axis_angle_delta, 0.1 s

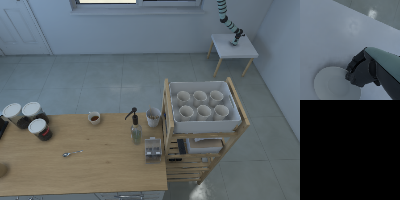R 308 -316 514, 66 29 -69, -63 -27 -72, 0, tips 15 44 123, 21 58 123, 5 56 124, -12 43 55, -28 40 51. Base. Camera -2322 -889 2142, 48 40 -78, 65 -76 1

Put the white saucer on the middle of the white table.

position: 0.1 0.0 -1.9; rotation: -0.47 0.88 -0.04 5.9; thumb: 0.3 2.4 -1.3; index: -0.1 -1.0 -0.4; middle: 0.0 -0.9 -0.4; ring: 0.0 0.0 0.0; little: 0.0 -0.1 0.0
base: 0.0 0.0 0.0
